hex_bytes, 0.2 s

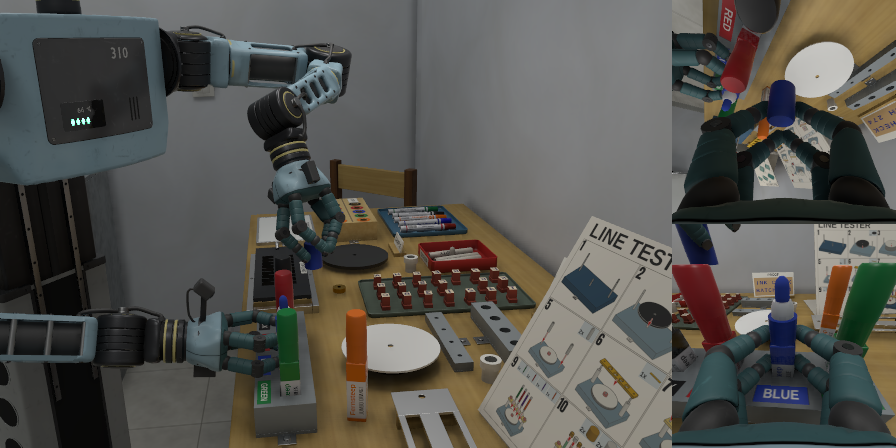R -86 405 769, 98 12 17, 17 0 -99, 19, tips 18 -18 131, 19 16 131, -19 16 130, -19 -18 130. L -30 294 852, 30 87 -40, 80 0 59, 17, tips 19 14 129, 19 -19 130, -19 -5 130, -19 3 131. Base. Camera 487, -1 29 96, 100 2 0

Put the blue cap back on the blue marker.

800800800800800800F748008008008008008008008008008008008006D76307F7800800800FA5800800800800800800800800800800800800800800800
